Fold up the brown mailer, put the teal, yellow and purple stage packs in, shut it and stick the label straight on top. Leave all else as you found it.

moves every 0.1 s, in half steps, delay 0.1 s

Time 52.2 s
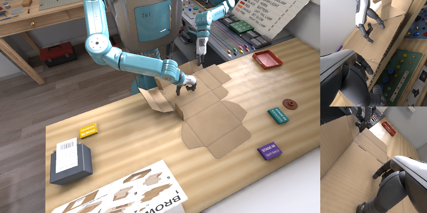C557 R527652373501600500595499532048t515503624i515587625m506544571e436589377 L548650422500600493496507600018t517476607i517431608m506456574e592609508

Rt500505500i500499500m500500497 L514518478
R494526498 L510504478500504500500
Rt500504501i500500501m500500501 L510490476500512500500
L512480468500522500500
Rt500503501m500500502 L510472458500532500500
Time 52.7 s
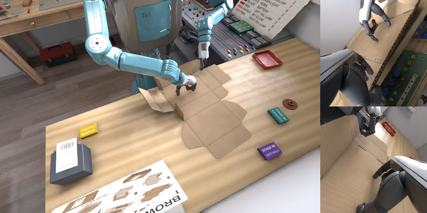C557 R526652372501600500595499532048t515503624i515587625m506544569e436589377 L551651416500599489500511599018t517476607i517431608m506456574e594608504

Ri500501500m500500502 L502468450500536500500
Rt500504500i500499500 L490468446500540500500t500499499
Rt500507500i500497500m500500499 L476472446500542500500
Rm500500498 L464478448500544502500
Rt500506500i500498500m500500497 L452486454502546504500t501499499
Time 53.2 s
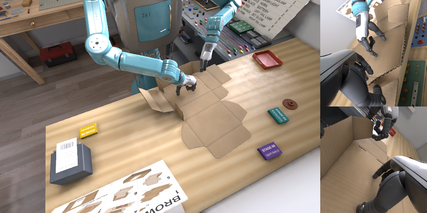C557 R527652372501600500595499532048t516503624i515587626m506544571e436589377 L549644404497599490531511594018t517476607i517431608m506456574e598604492

Rt500505500i500499500m500500499 L446494460504546506500
Rt500504500 L442506470506544510500
Ri499500500m500500501 L440516480508542512500
Rt500503501m500500502 L442522492508540510500
Ri500501500m500500502 L446526502510536508500
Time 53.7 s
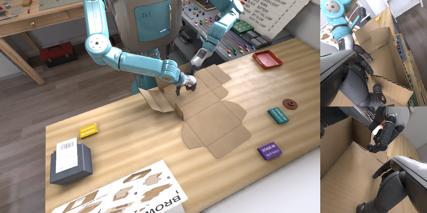C557 R526652372501600500595499532048t516503624i515587625m506544569e436589377 L533644395487599498569511572017t517475606i517431608m506456574e593605472

Rm500500502 L456530508510530508500
L464532510508522508500
Rm500500501 L474530510t500500501
Rt499502500m500500501 L482524510502502502500
L492516508502500500500
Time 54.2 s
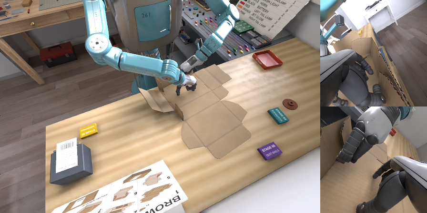C557 R526652372501600500595499532048t516503624i516587625m506544571e436589377 L523651398482598507581511557017t517475606i517431608m506456574e588608467

Rm500500501 L500508502
L514486494498496498500
L528462488494490496500
L542446494492476494500t500501501
L548442500492466492500
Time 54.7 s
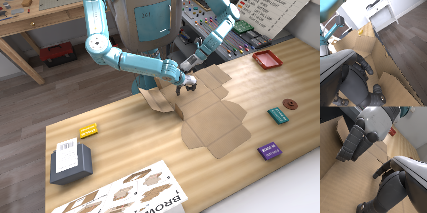C557 R526652372501600500595499532048t516503624i516587625m506544573e436589377 L525648398483598505580511560017t517475606i517431608m506456574e590607469

L546430490492474494500
L544422474494488498500
L562446460494492500500t500500499
L584482452494490498500
L596500448492490498500e516478506
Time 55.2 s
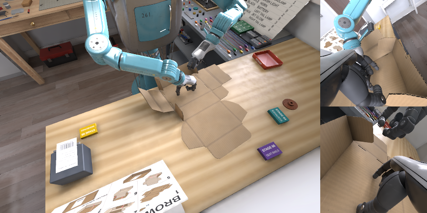C557 R526652372501600500595499532048t516503624i516587625m506544573e436589377 L538631393487599495567512573017t517476607i517431608m506456574e597599472

L598504448490490498500
L598514450490490498500
L596528454492492498500
L590550464
L580570472
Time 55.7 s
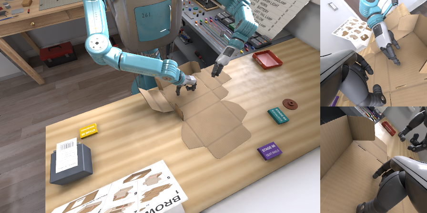C557 R526652372501600500595499532048t516503624i516587625m506544573e436589377 L566634379489598486561518577017t517476606i517431608m506456574e599597472

L562586480500498500500
L546588486
L524560494
hold
L502504498
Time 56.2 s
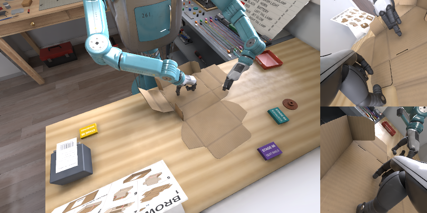C557 R526652372501600500595499532048t516503624i516587625m506544573e436589377 L578652376489598486560518578017t517476606i517431608m506456574e595602469

hold
hold
hold
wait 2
L502502496
hold
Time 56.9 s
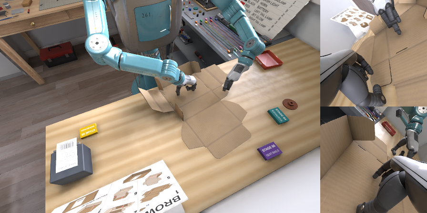C557 R526652372501600500595499532048t516503624i516587625m506544573e436589377 L579652376489598486560518578017t517476606i517431608m506456574e595602469

hold
hold
L500514498
L498524498
L498524498
L500516496
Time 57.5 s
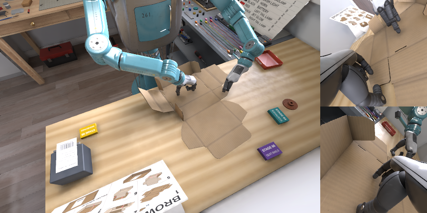C557 R526652372501600500595499532048t516503624i516587625m506544573e436589377 L578654375489598486560518578017t517476606i517431608m506456574e594603469

L498510494
L494506494
L492504494
L492502492t500500501
L494498494
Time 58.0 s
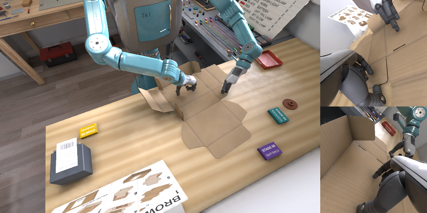C557 R526652372501600500595499532048t516503624i516587625m506544573e436589377 L577656375489598486560518578017t517476606i517431608m506456574e593603468

L496492496
L496480496
L494470494
L488462490t501498499
L482456486
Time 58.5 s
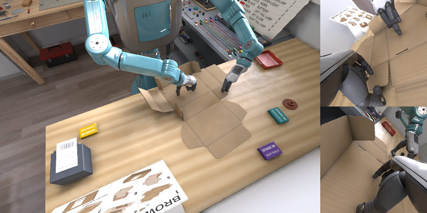C557 R527652372501600500595499532048t516503624i515587625m506544573e436589377 L576651374490598486560518578018t516477608i517431608m506456574e594602468

L474456482
L472462480t502497498
L482474488
L502490500
L526512512496500504500t500500501
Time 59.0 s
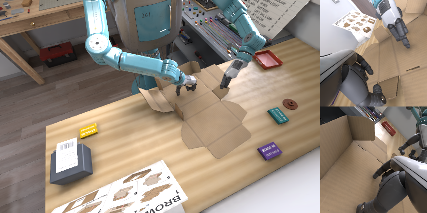C557 R526652372501600500595499531048t516503624i516587625m506544573e436589377 L571642371489598486560518578016t518475606i517431608m506456574e595599465

L538536520490500508500t499501501e506510532
L536554518488500508500
L526562514490500508500
L508552504
L496534496498500502500
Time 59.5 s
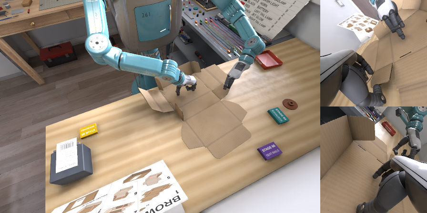C557 R526652372501600500595499531048t516503624i516587625m506544573e436589377 L578652375483596478559527576017t517475606i517431608m506456574e593604471

L486516488
L484506486
L482500484
L484494484
L486482484504500496500
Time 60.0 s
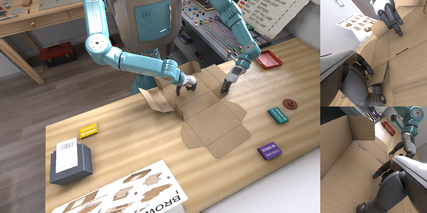C557 R526652372501600500595499531048t516503624i516587625m506544573e436589377 L575655373483596478559528576017t517476606i517431608m506456574e592605469

L490472484510500492500
L486466480512500492500
L478464478510500492500
L468468474
L458474468
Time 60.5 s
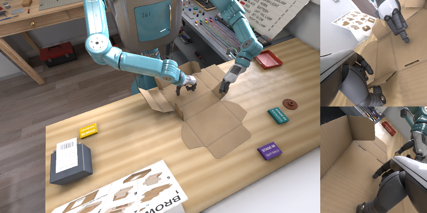C557 R526652372501600500595499532048t516503624i516587625m506544573e436589377 L571647369489598485560519578017t517476607i517431608m506456574e592601464

L454484466502500500500
L452494466
L452506466
L452518468
L458528474
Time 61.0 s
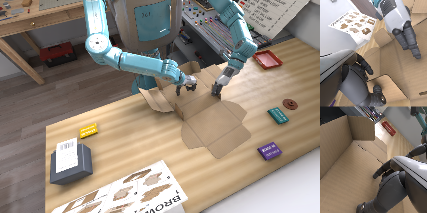C557 R526652372501600500595499532048t516503624i516587625m506544573e436589377 L557644360490598486560517578017t517476607i517431608m506456574e586601453

L464534478
L474540484
L482538488
L492530492
L496522494
